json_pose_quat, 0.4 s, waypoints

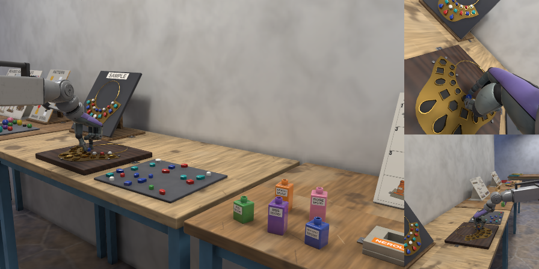R 764 118 49, 0 0 -100, 100 0 0, 0, tips 15 38 122, 16 63 122, 7 35 82, -8 31 75, -17 32 67. Base. Camera -114 -868 363, 84 51 -21, 52 -86 0
{"arm": {"position": [0.764, 0.118, 0.049], "rotation": [0.003, -0.706, -0.708, -0.001], "gripper": 0.000, "thumb": [0.015, 0.038, 0.122], "index": [0.016, 0.063, 0.122], "middle": [0.007, 0.035, 0.082], "ring": [-0.008, 0.031, 0.075], "little": [-0.017, 0.032, 0.067]}, "base": [0.000, 0.000, 0.000]}

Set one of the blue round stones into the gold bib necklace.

{"arm": {"position": [0.764, 0.119, 0.045], "thumb": [0.015, 0.041, 0.121], "index": [0.016, 0.061, 0.122], "ring": [-0.009, 0.030, 0.074], "little": [-0.017, 0.031, 0.068]}}
